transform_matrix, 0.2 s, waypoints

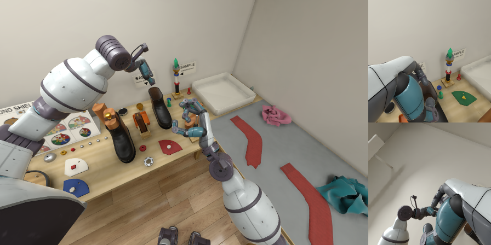R 454 106 1159, 9 97 25, 92 -18 36, 30, tips 24 23 135, 24 94 137, 8 54 93. L 702 295 1114, 21 -37 -91, -87 -49 0, 20, tips 24 -30 133, 25 -87 135, 8 -54 93. Base. Camera 149 15 1501, 61 12 -78, 20 -98 0
right matrix: -0.392 0.916 0.087 0.454 -0.195 -0.175 0.965 0.106 0.899 0.361 0.247 1.159; gripper: 0.030; thumb: 0.024 0.023 0.135; index: 0.024 0.094 0.137; middle: 0.008 0.054 0.093
left matrix: 0.443 -0.872 0.208 0.702 -0.791 -0.489 -0.367 0.295 0.421 -0.002 -0.907 1.114; gripper: 0.020; thumb: 0.024 -0.030 0.133; index: 0.025 -0.087 0.135; middle: 0.008 -0.054 0.093
base: 0.000 0.000 0.000

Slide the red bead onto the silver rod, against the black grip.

right matrix: -0.329 0.931 -0.156 0.408 -0.124 0.121 0.985 0.179 0.936 0.343 0.076 1.139; gripper: 0.031
left matrix: 0.440 -0.874 0.207 0.701 -0.792 -0.486 -0.370 0.295 0.424 -0.001 -0.906 1.113; thumb: 0.024 -0.029 0.133; middle: 0.008 -0.054 0.091
base: 0.001 0.000 0.000
